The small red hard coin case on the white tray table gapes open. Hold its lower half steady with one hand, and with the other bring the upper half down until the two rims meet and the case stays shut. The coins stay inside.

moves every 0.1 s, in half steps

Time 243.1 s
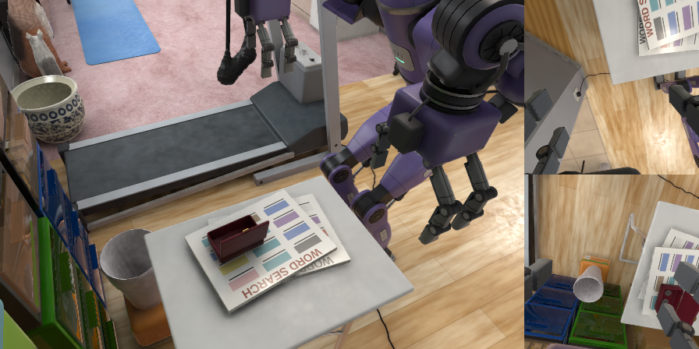C545 R502604446500600500542500409128e478557526 L553600338500600500458500591128e631567354

hold
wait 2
Le498512496
hold
hold
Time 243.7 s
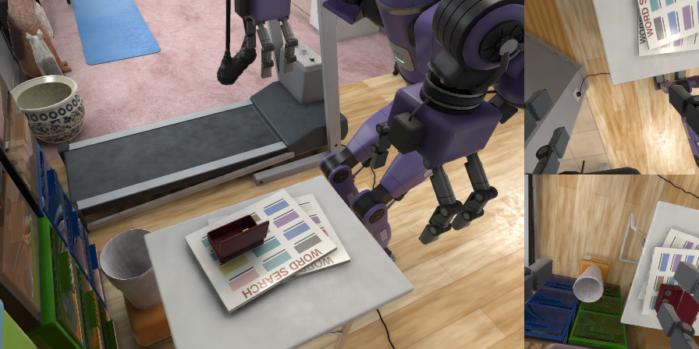C545 R502604446500600500542500409128e478557526 L553600338500600500458500591128e630568354

Le494508496
hold
Le493518494
hold
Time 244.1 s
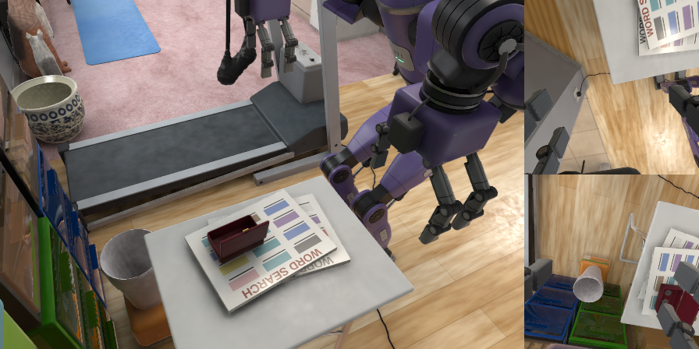C545 R502604446500600500542500409128e478557526 L553600338500600500458500591128e629571353

L500500500500500500460e493520494
R498502496499506498500 L497502499501498502460e493520494
R496506491499514498500 L489506500503496507460e501514497
R493516479498522496500 L482514499505492511500
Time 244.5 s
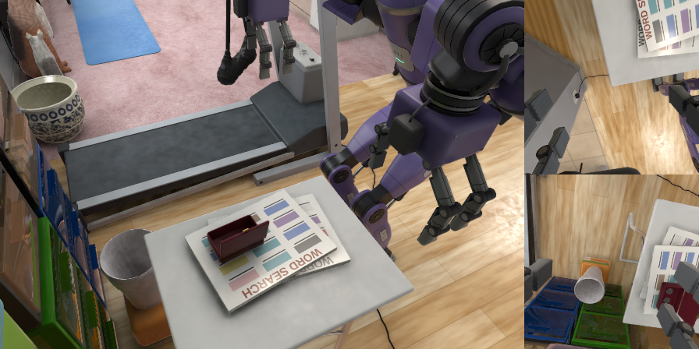C545 R501605445501600500538499407128e478557526 L552600338498600501456498590126e628574352

R488524466498530494500 L473522498506488515460
R484532457500536494500 L464530498509486516460
R481534449497538493500 L460534497509486516460
R480536448497536493500 L458534498507488517460
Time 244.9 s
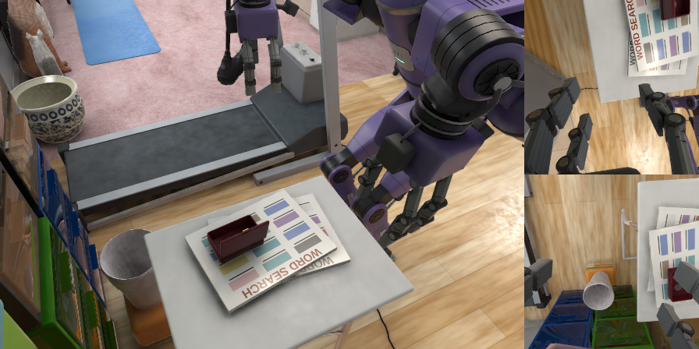C545 R499610438505600498516498401128e478561520 L546605337488599505450489586070e629578352

R481538449498536494500 L459534500507488517460
R482538447498536494500 L458534498507486517460
R482536447496536495500e500516470 L457534496508486518474
R480538448496538495500e501514471 L458534498508486518500
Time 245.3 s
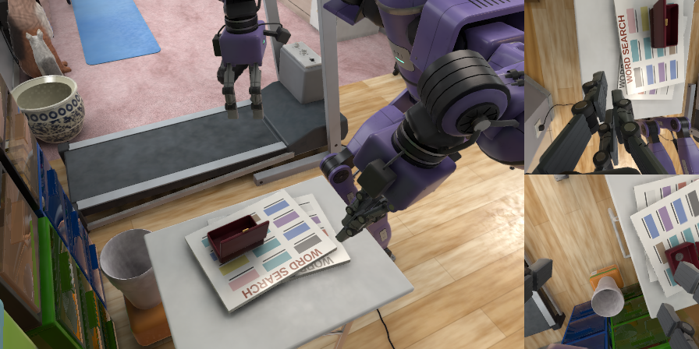C545 R494620425509599495484496401128e477565511 L536614337473596509443477578000e629583351

R480538448495538493500 L459536500507488517500
R483540449495536493500 L457534501507488517500
R483540449498536494500 L457538501508486518500
R483540449498536494500 L459536500508486518500
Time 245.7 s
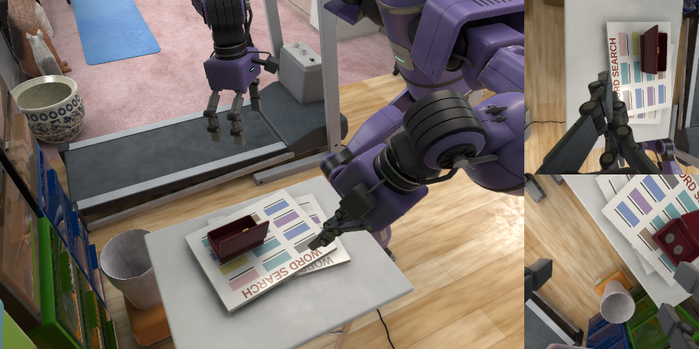C545 R490628413512599490457496410128e478570504 L526622337461591511439465571000e629589351

R483540449496536495500 L461536499507486517500
R481540449496536495500 L460536502507486517500
R484542450495536493500 L460536502507488517500
R486544450495536493500 L460536502508488518500
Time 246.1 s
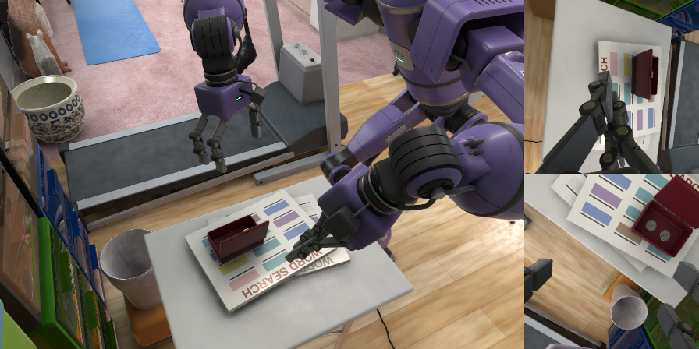C545 R486637402513598484433497425128e479576496 L517630337449585512437454562000e628598351

R484544450498536494500 L460538504508486518500
R484546452498538494500 L463540505509486516500
R487546453496538495500 L464538506509488516500
R489544457496536495500 L466536508507486517500
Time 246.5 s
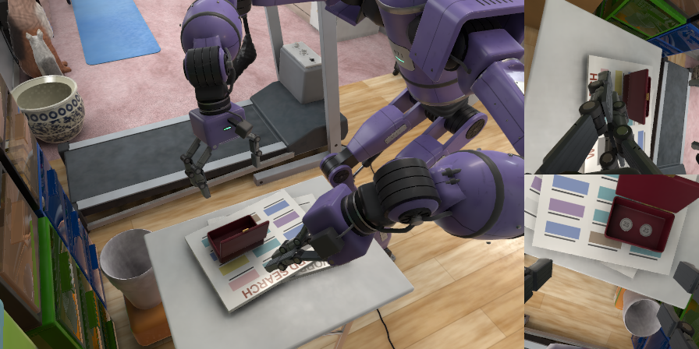C545 R483647391513597479415500447128e482583488 L509638338437577511438442553000e627608352

R491544463496536495500 L471534508507486517500
R497540471498536494500 L478532509507486517500
R498532479498536494500 L483526511508486518500
R499524487496530495500e499506498 L490516508506490515500
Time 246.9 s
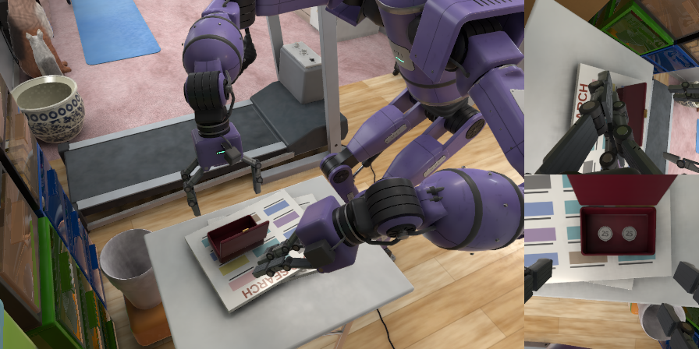C545 R482656385511596475404504473128e484588484 L503645340427568508441431542000e629618355

R500514494497520497500 L496510506504494509500
R501506497497510499500 L497504503502496506500
R500502500
hold
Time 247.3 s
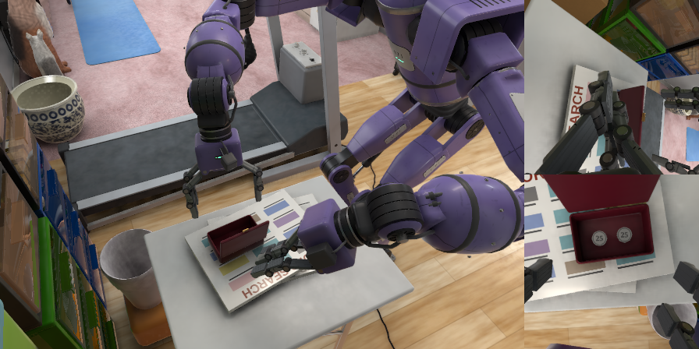C545 R482658384510595472402505482128e484588484 L503647341423564507443428539000e630622357

hold
hold
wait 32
R502518495 L492506512
R502536490 L483514527
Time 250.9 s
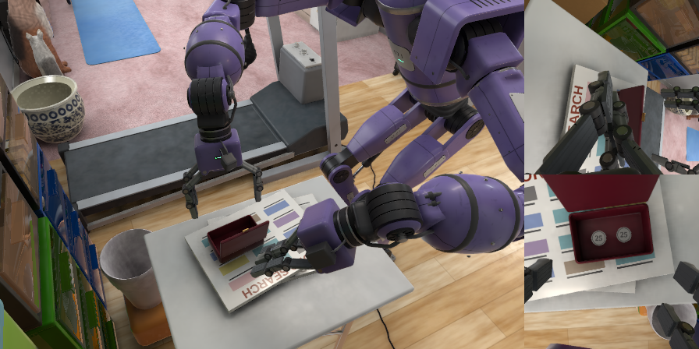C545 R482659384510595472402505482128e484589484 L502647341424564507443428539000e630622357

R504548488 L478518535
R505546485 L478516535
R504538490 L486512528
R502522495 L492508516
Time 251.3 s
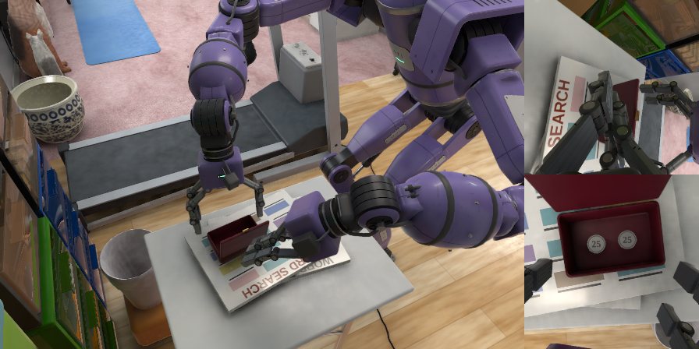C545 R483668381510595472402505482128e486594480 L498650348424564507443428539000e627624357

R499510498 L497502508
hold
L500500500
R502500499500500500480
hold
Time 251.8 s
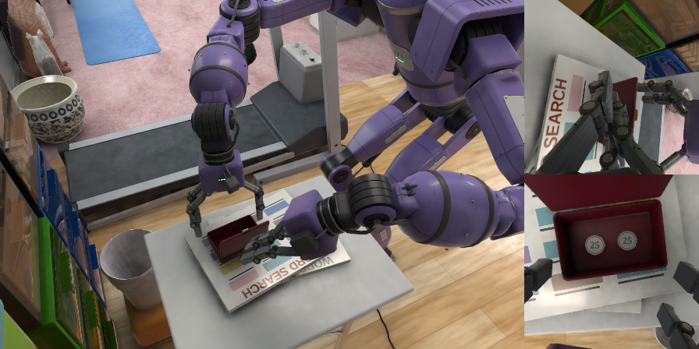C545 R483670380510595472402505482128e487595480 L497651350424564507443428539000e627625357

hold
hold
hold
hold
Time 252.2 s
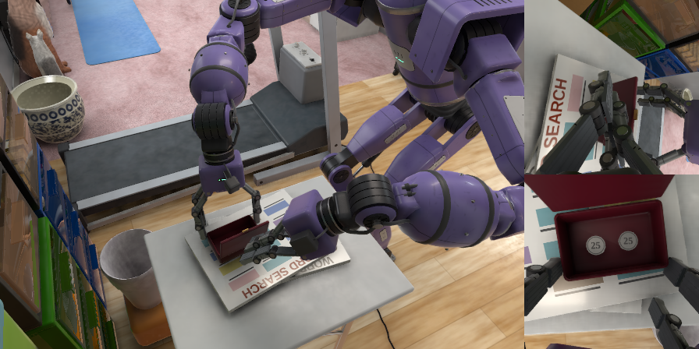C545 R483670380510595472402505482111e487595480 L497651350424564507443428539000e627625357

hold
R500500500500500500496
hold
hold
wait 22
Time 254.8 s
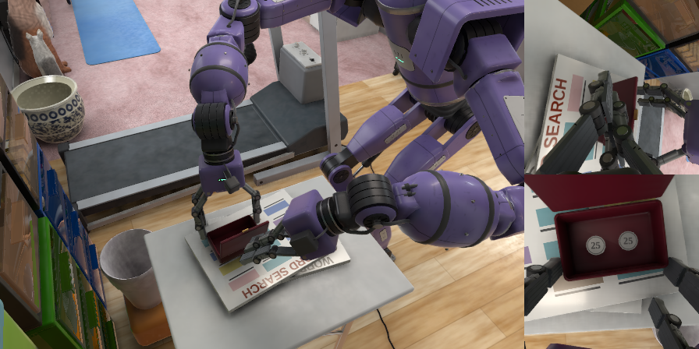C545 R483670380510595472402505482111e487595480 L497651350424564507443428539000e627625357

L494498511
L486496523
L481494532
L479494537
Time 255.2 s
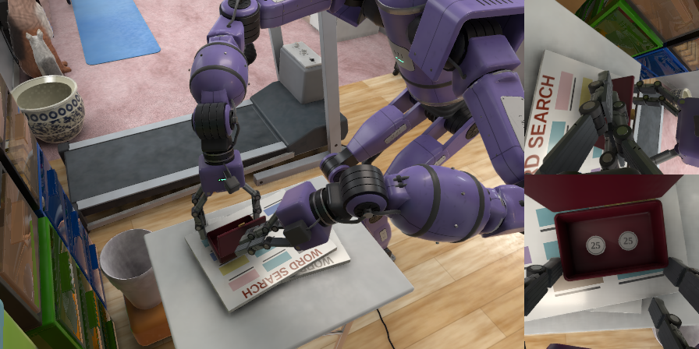C545 R483670380510595472402505482111e487595480 L494650355424564507443428539000e624625357

L476500540
L475508543
L476518542
L479526537e478518505
